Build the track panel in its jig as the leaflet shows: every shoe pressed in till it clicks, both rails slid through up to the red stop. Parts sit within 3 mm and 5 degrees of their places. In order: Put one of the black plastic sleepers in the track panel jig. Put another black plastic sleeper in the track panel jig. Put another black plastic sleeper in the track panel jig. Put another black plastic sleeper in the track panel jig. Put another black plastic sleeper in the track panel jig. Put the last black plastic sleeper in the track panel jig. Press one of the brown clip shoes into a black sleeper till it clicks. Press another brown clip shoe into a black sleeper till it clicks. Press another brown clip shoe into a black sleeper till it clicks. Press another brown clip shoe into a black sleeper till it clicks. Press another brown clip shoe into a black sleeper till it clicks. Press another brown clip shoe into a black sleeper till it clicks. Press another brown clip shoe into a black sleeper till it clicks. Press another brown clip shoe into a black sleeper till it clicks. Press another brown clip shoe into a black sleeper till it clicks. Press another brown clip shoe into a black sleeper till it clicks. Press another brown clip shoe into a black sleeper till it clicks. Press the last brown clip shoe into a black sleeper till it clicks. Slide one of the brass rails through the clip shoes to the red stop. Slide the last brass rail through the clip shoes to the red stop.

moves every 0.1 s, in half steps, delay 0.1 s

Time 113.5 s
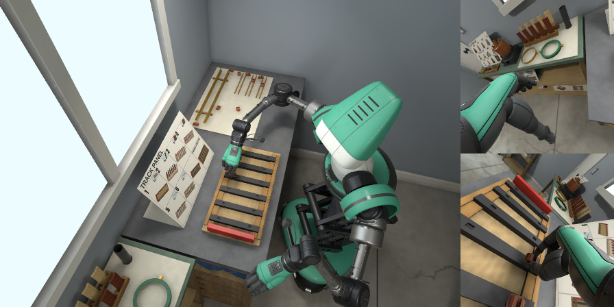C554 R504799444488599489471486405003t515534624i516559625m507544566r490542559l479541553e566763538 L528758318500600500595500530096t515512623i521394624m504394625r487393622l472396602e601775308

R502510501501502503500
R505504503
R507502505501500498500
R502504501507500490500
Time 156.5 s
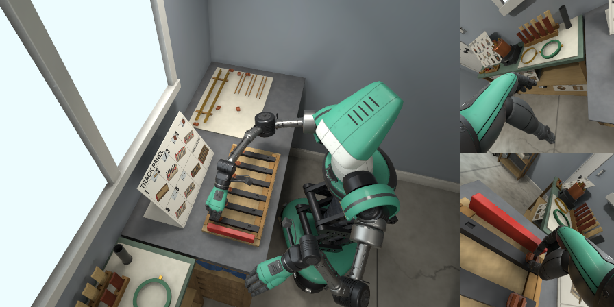C554 R488800390490599488472486405003t515535624i516560625m507544566r490542559l478541553e541766490 L528758318500600500595500530096t515512623i521394624m504394625r487393622l472396602e601775308

R505504503
R507504505501500498500i501496499l500499501
R502506504508502488500t501505499i501494499l500499500
R495506497514502480500i501493498m500500499r500501499l500500499
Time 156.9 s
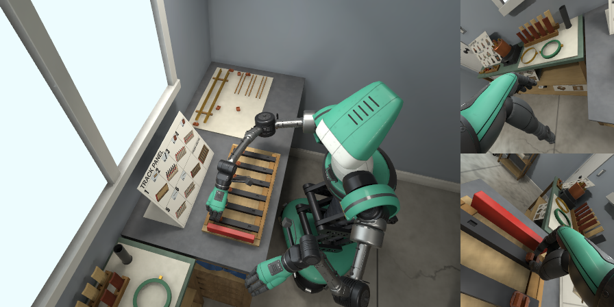C554 R489801391490599489472486405002t515535624i516561625m507544566r490542559l478541553e542767491 L528758318500600500595500530096t515512623i521394624m504394625r487393622l472396602e601775308

R495508494511500483500t501505498i501491497m500501498r500501498
R496510495507500493500t501506498i501490497r500501498l500501498
R497514498t502509497m500501498r500501498
R497516501503500499500
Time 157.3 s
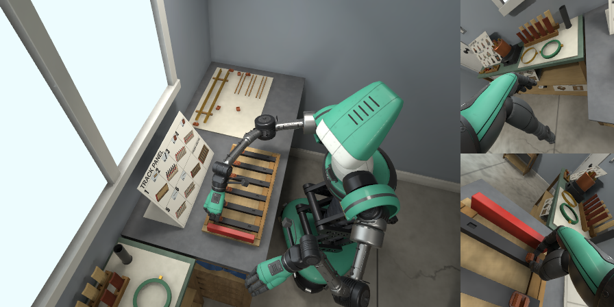C554 R488802390500600495470495405003t515535624i516559625m507545564r490543558l478541552e541765485 L529758318500600500595500530096t515512623i521394624m504394625r487393622l472396602e601775308

R497518501
R497520501
hold
hold
R499512502t501505499i501496499
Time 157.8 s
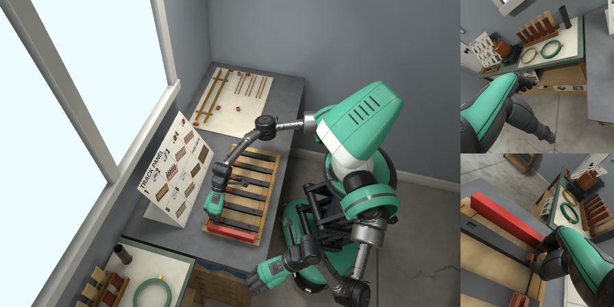C554 R488802390500600495470496405003t515535624i516559625m507545563r490543556l478541551e541765484 L529758319500600500595500530096t515512623i521394624m504394625r487393622l472396602e601775308

R499508502t500499500i500499500
R499504502i500501500
R500502500t500498500i500502500
Rt500498500i500503500
R499498502t500497500i499503500
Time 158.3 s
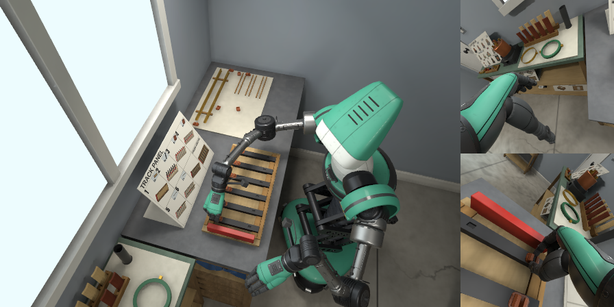C554 R488802390500600496470497405004t515533624i516560625m507545563r490543556l478541551e541765484 L529758318500600500595500530096t515512623i521394624m504394625r487393622l472396602e601775308

R499490502t500497500i499503500
R499478504t500497500
R502460508m500500502r500499501l500499501e499478509
R504450519500502500500i500501500m500501504r500499502l501499504e498472521
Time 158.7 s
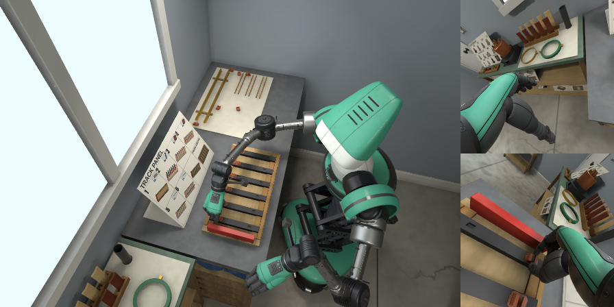C554 R488800391500600496470497405009t515530624i515563625m507545563r490543556l478541551e541764484 L528758318500600500595500530096t515512623i521394624m504394625r487393622l472396602e601775308

R511448548500512500500t500499501i500501501m500499505r500497504l500499503
R515458585498524499500i500501501m499498507r500498506l501499505
R520474620497536498500i500501500r500500504l501499504
R524490639498544496500t500499500m500499504r500500504l501499504
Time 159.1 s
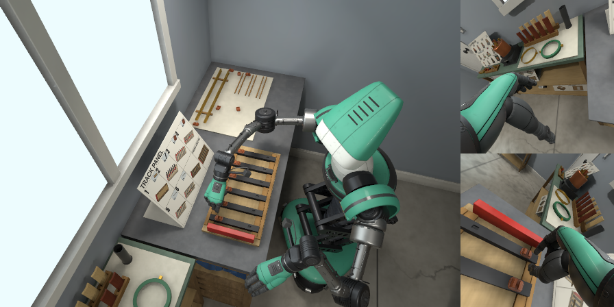C554 R490791400500600496462496407011t515529624i515565626m507544569r490540561l478540555e541760494 L528758318500600501595500530096t515512623i521394624m504394625r487393622l472396602e601775308

R526500646498546496500m500500502e555498639
R525500648498548496500m500500502r500500502e566492630
R527500649498548496500r500500502l500500501e578492621
R527502649498548496500e587494610
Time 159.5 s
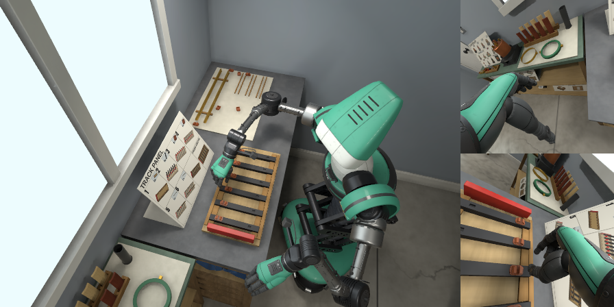C554 R494789428499600494436495424012t515528624i515566625m506543573r490540565l479539559e551760522 L528758318500600501595500530096t515512623i521394624m504394625r487393622l472396602e601775308

R527502649498548496500e597490600
R527500649497548498500e605486588
R527498649497548498500e611482578
R527500649497548498500e616480567
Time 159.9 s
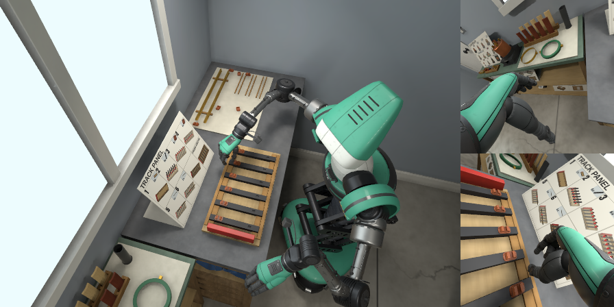C554 R500789458498600491414494449012t515528624i515566625m506543574r490540566l479539560e571758542 L528758318500600501595500530096t515512623i521394624m504394625r487393622l472396602e601775308

R525502648497548498500
R525502648498548499500
R527500649498548499500
R527500649498548499500
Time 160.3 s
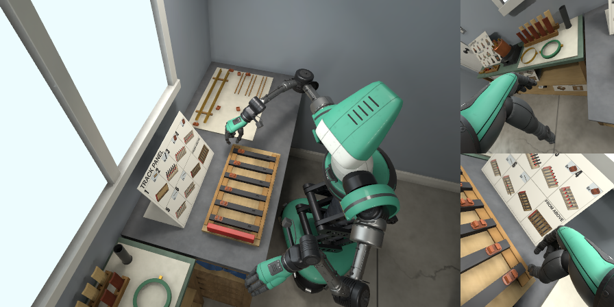C554 R505790487495599490402493481012t515528624i515566625m506543574r490540566l479539560e594753554 L528758318500600501595500530096t515512623i521394624m504394625r487393622l472396602e601775308

R528500647497548501500
R526500646497548501500e591482501
R526500646497548501500e580488496
R526500646497548501500e568490493
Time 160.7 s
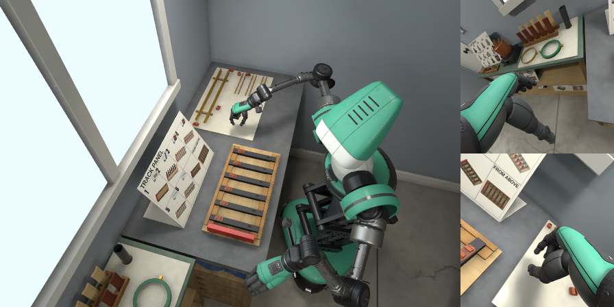C554 R511790517491599490401493514012t515528624i515566625m506543574r490540566l479539560e616748556 L528758318500600501595500530096t515512623i521394624m504394625r487393622l472396602e601775308

R526500646499546502500e557488491
R526498646499548502500e547490491
R526500646499548502500e534492492
R526500646499548502500e526494494
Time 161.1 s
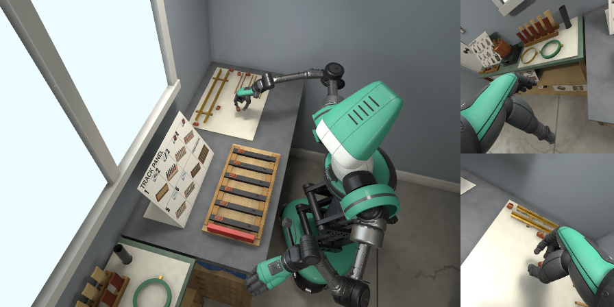C554 R516790546487599491411493546012t515528624i515566625m506543574r490540566l479539560e628746554 L528758318500600500595500530096t515512623i521394624m504394625r487393622l472396602e601775308

R527500644498548503500e515496496
R527500644498548503500e506498499
R526500643501548503500e494500501
R525500645501548503500e482504505
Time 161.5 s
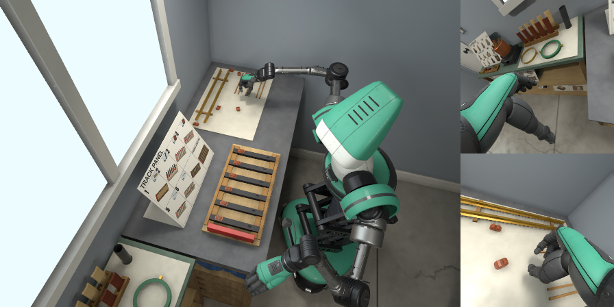C554 R521790576483598494432492573012t515528624i515566625m506543574r490540566l479539560e632745553 L528758318500600500595500530096t515512623i521394624m504394625r487393622l472396602e601775308

R525500645501548503500
R525498645501548503500
R526500643502548504500
R524502639502546504500
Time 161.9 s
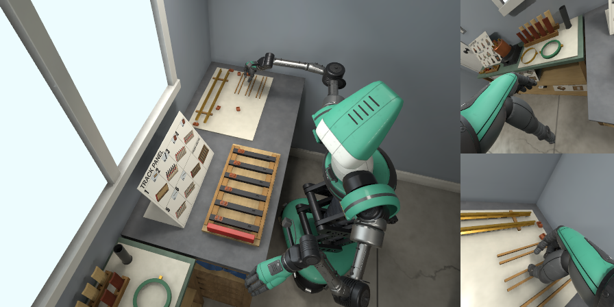C554 R527790605480598500459492591012t515528624i515566625m506543574r490540566l479539560e627746554 L528758318500600500595500530096t515512623i521394624m504394625r487393622l472396602e601775308

R520514623502540504500
R515526599502530501500
R508532563502518501500
R504530534
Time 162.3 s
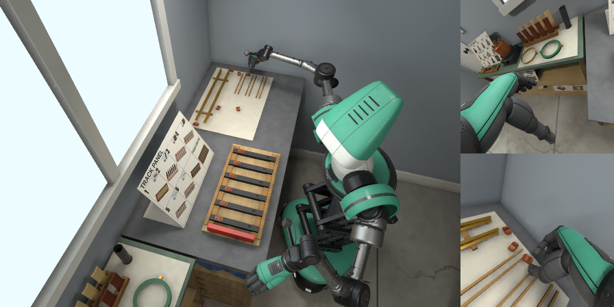C554 R532792631479598506486491599012t515528624i515566625m506543574r490540566l479539560e617748556 L528758318500600500595500530096t515512623i521394624m504394625r487393622l472396602e601775308

R499520512
hold
R498500499
hold
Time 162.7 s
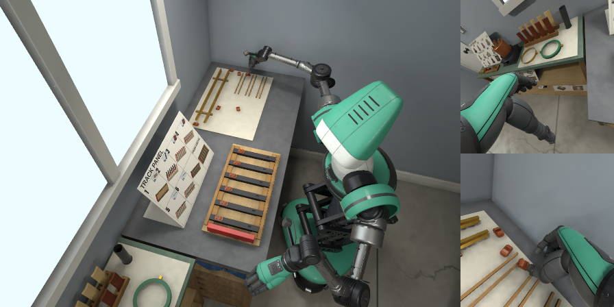C554 R532796635479597507489491599012t515528624i515566625m506543574r490540566l479539560e614749556 L528758318500600500595500530096t515512623i521394624m504394625r487393622l472396602e601775308

hold
R498514499502500501500t501497500i500502500
R498528496503500502500
R498538496503500502500t500498500
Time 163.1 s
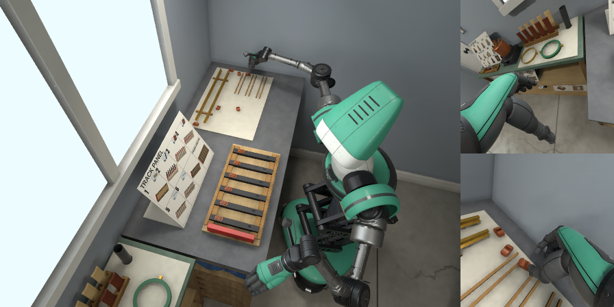C554 R532798635478597508489490599014t515526624i515567625m506543574r490540566l479539560e614749556 L528758318500600500595500530096t515512623i521394624m504394625r487393622l472396602e601775308

R497536498503500502500
R496532499
R494526501
R496518502
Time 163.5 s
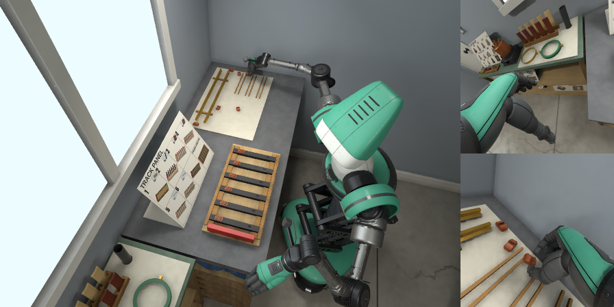C554 R531805635477597509489488599015t515525624i515568625m506543574r490540566l479539560e614749556 L528758318500600500595500530096t515512623i521394624m504394625r487393622l472396602e601775308

R497512501
R499506502
hold
hold
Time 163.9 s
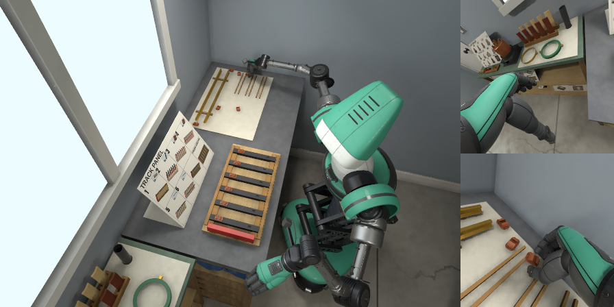C554 R530807635477597509489488599015t515525624i515568625m506543574r490540566l479539560e612750556 L528758318500600500595500530096t515512623i521394624m504394625r487393622l472396602e601775308

hold
Rt500505500i500496500
hold
Rt500505500
Rt500504500i500496500
Rt500504500i500496500
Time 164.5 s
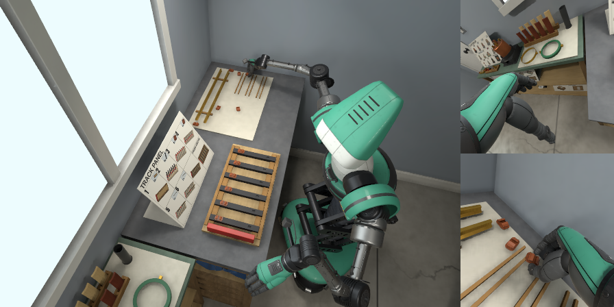C554 R530807635477597509489488599009t515530624i516564625m506543574r490540566l479539560e612750556 L528758318500600500595500530096t515512623i521394624m504394625r487393622l472396602e601775308

Rt500504500i500496500
R500498500t500503499i500498499
R500494500t501506498i501494498m500500498r500500498l500500498
R500488500m500500497r500500497
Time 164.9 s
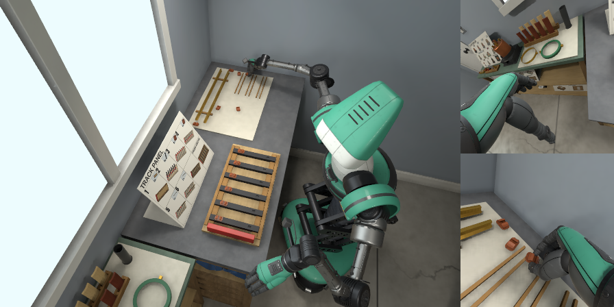C554 R530807635477597509489488599005t515532624i516562625m506543574r490540566l479539560e612750556 L528758318500600500595500530096t515512623i521394624m504394625r487393622l472396602e601775308

R502484501t501506498i501494498m500500497l501500497
R503480499t500507498i501493498m500500497r500500497
R501476498t500504499i500496499m500500497r500500497l501501497
R499466497t500503500i500497500m500500497
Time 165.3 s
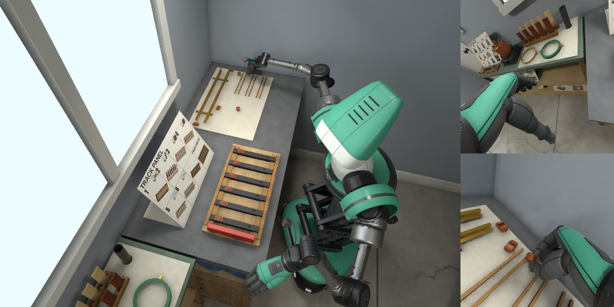C554 R531804635477597510489488599002t515534624i516560625m506543570r490540562l479539556e613749556 L528758318500600500595500530096t515512623i521394624m504394625r487393622l472396602e601775308

R498454492m500500497r500501498
R499444473501492498500l500501499e524498500
R498438446501480498500t500505499i500496499r499501499
R497450416502462497500t501506498i501495498
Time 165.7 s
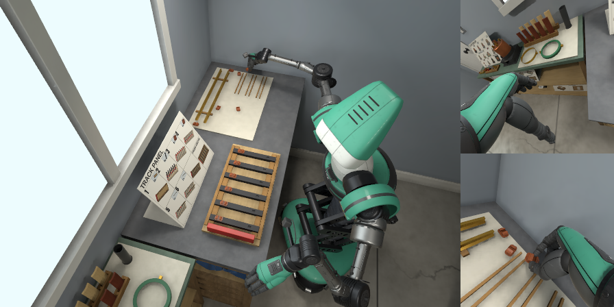C554 R530794631477597509486487598003t515534624i516560625m506544567r491541560l479540554e615748556 L528758318500600500595500530096t515512623i521394624m504394625r487393622l472396602e601775308

R495472390502446494500t500507498i501494498m500501499r499501499l500500499
R493492372502434494500t500508498i501493498r500501498
R491500363502430494500t500509498i501491498m500501498r500501497l500501498
R489500360503430495500t501510497i501490497m500500498e556500485
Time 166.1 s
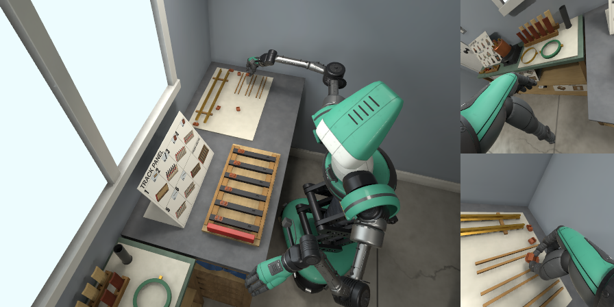C554 R529789609479598503450487586002t515535624i516560625m506544566r490542559l479541553e629745554 L528758318500600500595500530096t515512623i521394624m504394625r487393622l472396602e601775308

R489500357503430495500t502511496i502489496m500500498r500501498l500501498e542506488
R488500354503430495500m500500498e534506489
R486502353503432495500e522508493
R485500352505434496500e511510498
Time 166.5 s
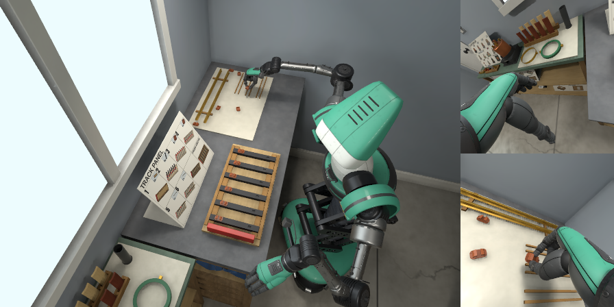C554 R527789580483598497416487553002t515535624i516559625m507545563r490543556l478542551e638745551 L528758318500600500595500530096t515512623i521394624m504394625r487393622l472396602e601775308

R485500352505434496500e502510501
R485500352504436498500e492510504
R485502352504438501500e481512506
R483500351504440501500e470510511
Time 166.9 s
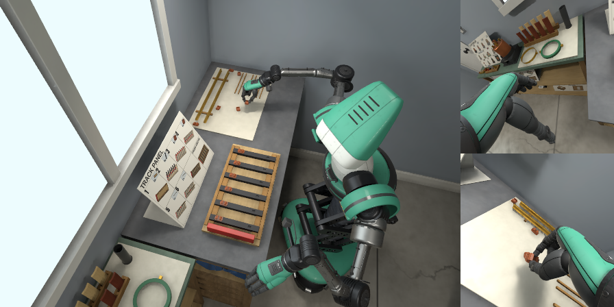C554 R524789551486599495402487512002t515535624i516559625m507545563r490543556l478542551e639747551 L529758318500600500595500530096t515512623i521394624m504394625r487393622l472396602e601775308

R484500349504442501500e459508513
R486500350504444501500e448508516
R488502351504446501500e437510515
R485500352503448502500
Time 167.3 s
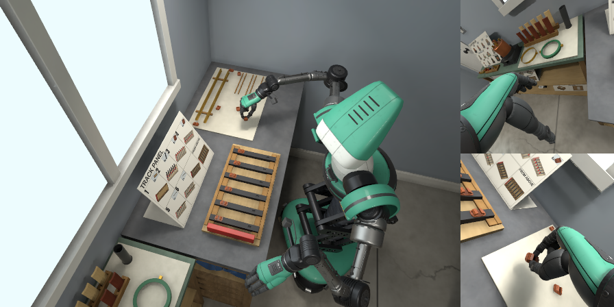C554 R521789521488599494405487472002t515535624i516559625m507545563r490543556l478542551e632749554 L529758318500600500595500530096t515512623i521394624m504394625r487393622l472396602e601775308

R486502353502452501500
R488500354503454502500
R491500353503456502500
R492498352502458504500
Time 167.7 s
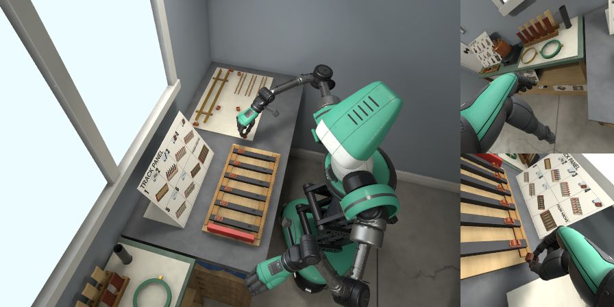C554 R518790492489599493420487442002t515535624i516559625m507545563r490543556l478542551e615750556 L528758318500600500595500530096t515512623i521394624m504394625r487393622l472396602e601775308

R494500353501460503500
R494498353501462503500
R496500352501466503500e375514456
R499498352501468506500
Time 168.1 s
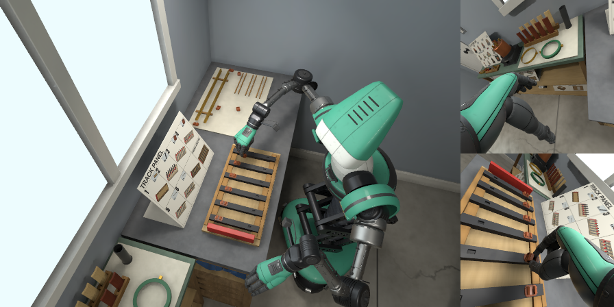C554 R516790462490599492439488422002t515535624i516559625m507545563r490543556l478542551e590754552 L528758318500600500595500530096t515512623i521394624m504394625r487393622l472396602e601775308

R503498354501470506500
R507500355501474503500
R507500355499476502500e397504406
R507498355499478502500
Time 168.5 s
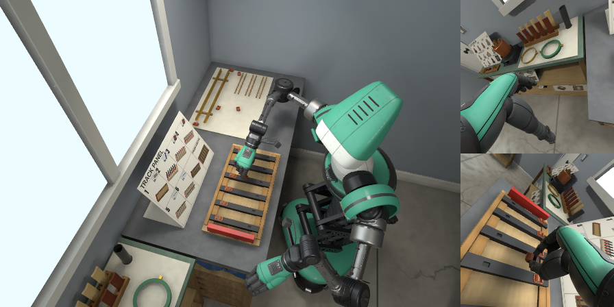C554 R517790432490599491456488411002t515535624i516559625m507545563r490543556l478542551e566756538 L528758318500600500595500530096t515512623i521394624m504394625r487393622l472396602e601775308

R510498354499482504500
R513500354499486504500
R514500355498488503500e441494377
R512508368499492502500
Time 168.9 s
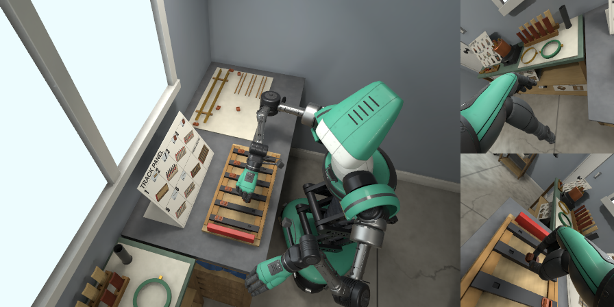C554 R519790402490599490468487406002t515535624i516559625m507545563r490543556l478542551e548757516 L528758318500600500595500530096t515512623i521394624m504394625r487393622l472396602e601775308

R508526392499496502500
R504538423499498502500
R500540457
R497528483
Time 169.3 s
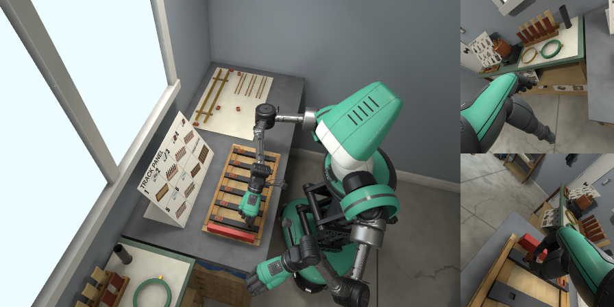C554 R521795382490599490472488405002t515535624i516559625m507545563r490543556l478542551e541758495 L528758318500600500595500530096t515512623i521394624m504394625r487393622l472396602e601775308

hold
R499504502
hold
hold
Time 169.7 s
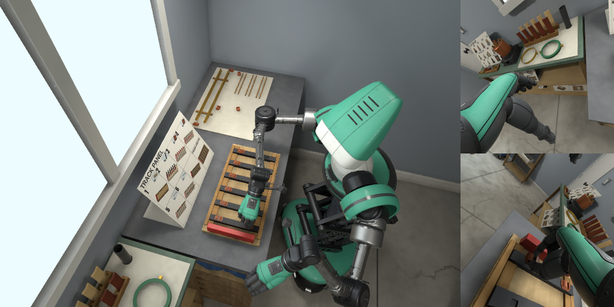C554 R521798381490599490471487405002t515535624i516559625m507545563r490543556l478542551e541759493 L528758318500600500595500530096t515512623i521394624m504394625r487393622l472396602e601775308

R499508502498500499500
R499516502497500498500
R499518502
R499510502498500499500
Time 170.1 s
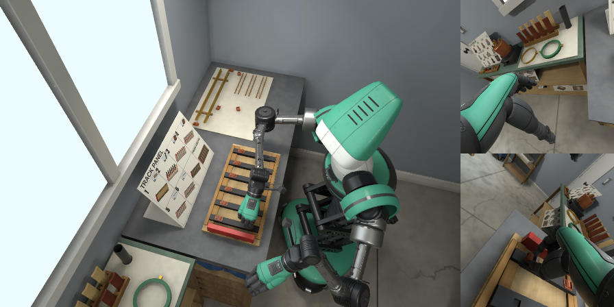C554 R521800381491599488471486405002t515535624i516559625m507545563r490543556l478542551e541761494 L528758318500600500595500530096t515512623i521394624m504394625r487393622l472396602e601775308

R505506503
R507504505502500497500
R503506502508502488500
R495506497512502482500
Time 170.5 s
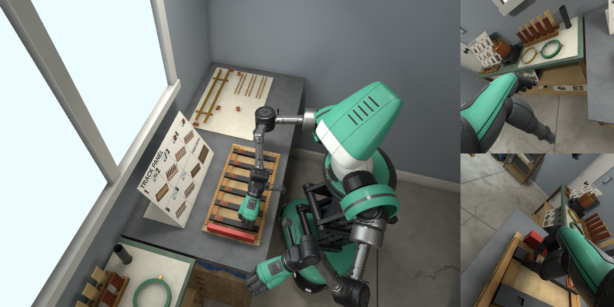C554 R521801382492599489471487405001t515536624i516559625m507545563r490543556l478542551e541762494 L528758318500600500595500530096t515512623i521394624m504394625r487393622l472396602e601775308

R495508494513500485500t502509498r500500499e496488473
R496510495
R497512498504500498500
R497516501
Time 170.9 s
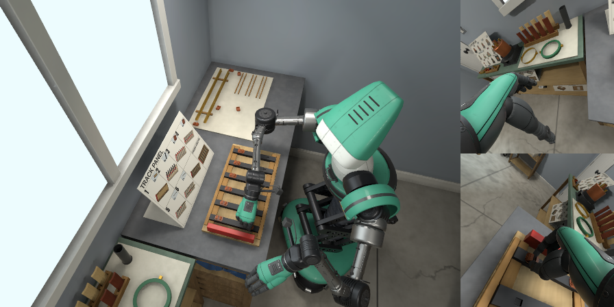C554 R521802381500600495470496405002t515535624i516558625m507545563r490543556l478542551e541760490 L529758318500600500595500530096t515512623i521394624m504394625r487393622l472396602e601775308

R497518501
R498518499
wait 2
R499512502t501505499i501495499
R499508502t500501500i500500501
R500504500t500499500i500501500
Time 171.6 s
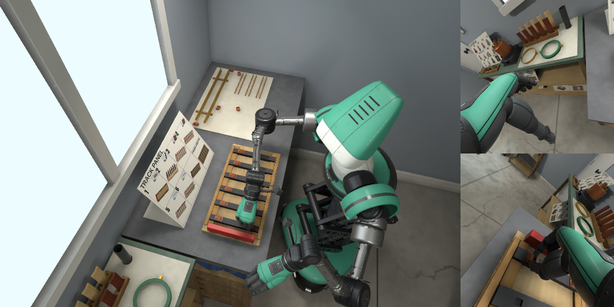C554 R521802381501600495470496405002t515535624i516559625m507545563r490543556l478542551e541760489 L529758319500600500595500530096t515512623i521394624m504394625r487393622l472396602e601775308

R500502500t500498500i500502500
Rt500497500i500502499
R499498502t500497500i500503500
R499490502t500496500i499503500
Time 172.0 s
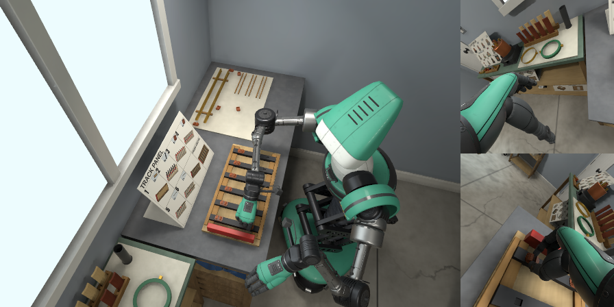C554 R520802381501600496470496405005t515533624i516561625m507545563r490543556l478542551e541760489 L528758318500600500595500530096t515512623i521394624m504394625r487393622l472396602e601775308

R499478504t500496500
R500462507t500497500m500500502r500499502l500499501
R498452518500502500500i500501500m500499505r500498504l500498504
R492448548500510500500i500501500m500499504l501497504
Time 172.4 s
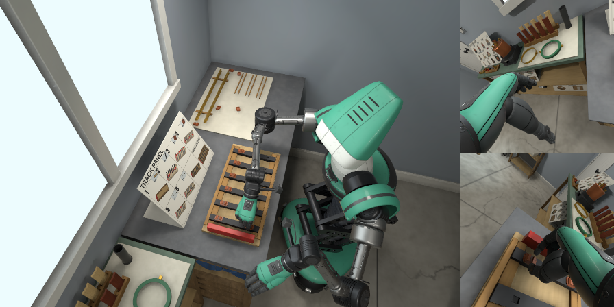C554 R520798382501600496470496405010t515529624i515564625m507545563r490543556l478542551e541758490 L528758318500600500595500530096t515512623i521394624m504394625r487393622l472396602e601775308

R485456582500520500500i500501500m500499507r500499506l501499505e513476574
R477474615499530502500m500500504e524482603
R474490635499536502500m500501504r500500504l500500503e537490617
R473500643500540500500m500500502e548500618
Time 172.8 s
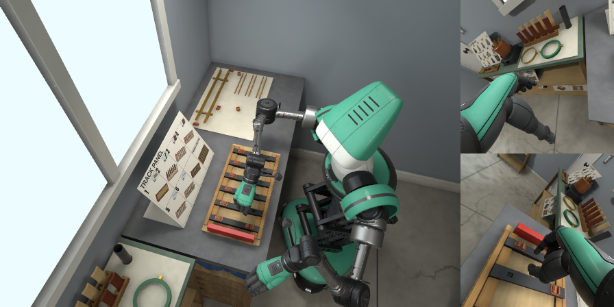C554 R517789396500600495458495409011t515528624i516565625m507543570r490541563l479539557e543754503 L528758318500600501595500530096t515512623i521394624m504394625r487393622l472396602e601775308

R470500644500540500500m500500502r500500502l500500502e559500613
R471500642500540500500i500501500m499500502e568498607
R473502643500540500500m499500502
R471502645500540500500
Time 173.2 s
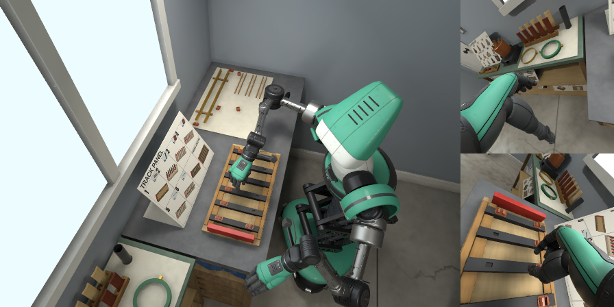C554 R512789425497600494435494424011t515528624i516565625m506543573r490541565l478539559e555754526 L528758318500600501595500530096t515512623i521394624m504394625r487393622l472396602e601775308

R471502645502540501500m500500501
R471500645502540501500
R473500643503540499500
R471500642500542500500
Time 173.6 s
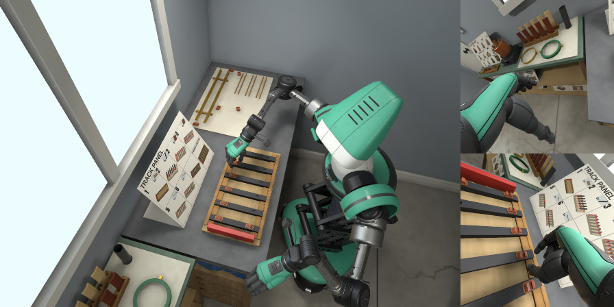C554 R506789454495600495417493445012t515528624i516566625m506543574r490541565l478539559e571755543 L528758318500600501595500530096t515512623i521394624m504394625r487393622l472396602e601775308

R471500642500542500500
R473500643502540501500
R473498643502540501500
R472500641502540501500
